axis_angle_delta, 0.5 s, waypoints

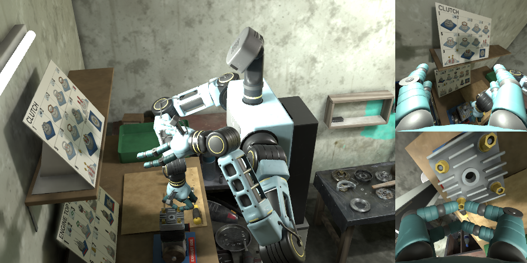R 314 10 201, -5 -8 -100, 86 -50 0, 6, tips 19 -11 109, 19 11 109, -19 7 107, -19 -6 108. L 385 204 640, 74 -59 -32, -54 -81 23, 112, tips 19 66 131, 19 -66 131, -19 -66 131, -19 66 131. Base. Camera 399 1167 1305, -11 -83 -55, -99 16 -3

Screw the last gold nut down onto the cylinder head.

right position: -0.9 1.1 0.0; rotation: 0.00 0.00 -1.00 40.7; gripper: 0.0; thumb: 0.0 0.3 -0.2; index: 0.0 -0.5 -0.4; middle: 0.0 -0.3 -0.2; ring: 0.0 0.3 -0.2
left position: 0.0 0.0 0.0; rotation: 0.79 -0.61 -0.02 0.1
base: 0.0 0.0 0.0
